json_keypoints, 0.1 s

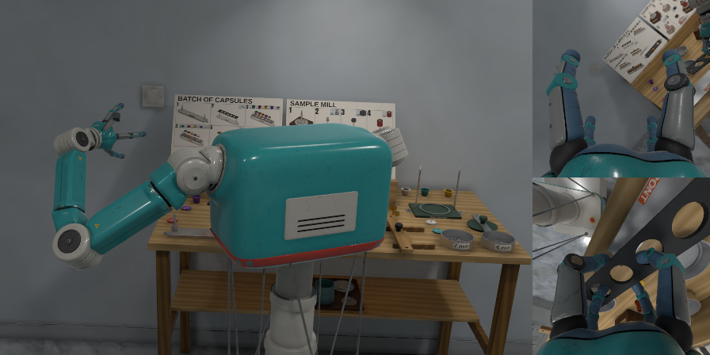R 402 -29 112, -1 2 -100, 81 -59 -2, 47, tips 0 -30 122, 34 0 123, 0 31 122, -34 0 123. L 418 375 383, 71 -70 -7, -70 -72 2, 126, tips 0 73 123, 73 0 123, 0 -73 123, -73 0 123. Base. Camera -1323 659 844, 87 -37 -32, -38 -92 4
{"right": {"points": [403.3, -31.4, 231.6, 374.7, -9.7, 112.3, 429.3, -49.2, 111.0], "thumb": [0.0, -30.0, 122.0], "index": [33.8, 0.0, 122.7], "middle": [0.0, 30.7, 122.1], "ring": [-33.7, 0.0, 122.8]}, "left": {"points": [332.5, 458.9, 392.2, 367.1, 322.9, 385.1, 469.1, 427.5, 381.8], "thumb": [0.0, 72.7, 123.1], "index": [72.8, 0.0, 123.1], "middle": [0.0, -72.8, 123.1], "ring": [-72.8, 0.0, 123.1]}, "base": [0.0, 0.0, 0.000]}

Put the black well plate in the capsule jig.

{"right": {"points": [419.9, 19.4, 231.7, 396.6, 34.4, 112.0, 442.2, 8.6, 111.4], "thumb": [0.0, -22.0, 119.5], "index": [17.4, 0.0, 117.4], "middle": [0.0, 18.9, 118.2], "ring": [-17.1, 0.0, 117.4]}, "left": {"points": [332.5, 459.0, 392.2, 366.9, 323.0, 385.2, 469.0, 427.4, 381.9]}}
